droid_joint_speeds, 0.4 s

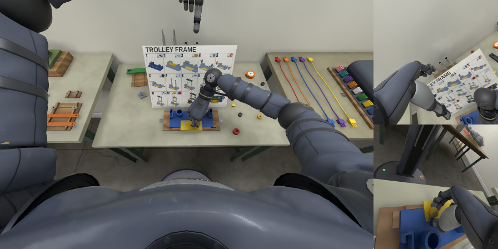R joints 55 26 -71 87 96 -90 -90, 417 -60 45, 0 0 -100, -83 56 0, 20, tips 14 29 124, 23 64 125, 6 64 125, -10 40 65, -21 39 58. L joints 108 12 -78 87 71 -97 72, 557 -26 424, 0 0 -100, -100 0 0, 96, tips 15 12 123, 21 -106 124, 4 -106 125, -13 -107 122, -28 -104 102. Torso joints 642. Base. Head 0 63. Camera 114 0 613, 45 0 -89, 0 -100 0

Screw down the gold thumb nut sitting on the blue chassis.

[-0.39, 0.49, 0.24, 0.72, -0.62, 1.01, 1.83, 0.97, 0.005, 0.020, -0.007, -0.003, -0.014, -0.004, -0.001, -0.014, -0.005, 0.000, 0.000, -0.006, 0.002, 0.003, -0.004, 0.00, 0.01, 0.00, 0.00, 0.00, 0.00, 0.00, 0.00, 0.000, 0.000, 0.000, 0.000, 0.000, 0.000, 0.000, 0.000, 0.000, 0.000, 0.000, 0.000, 0.000, 0.000, 0.000, 0.000, 0.000, 0.000, 0.000, 0.00, 0.00]
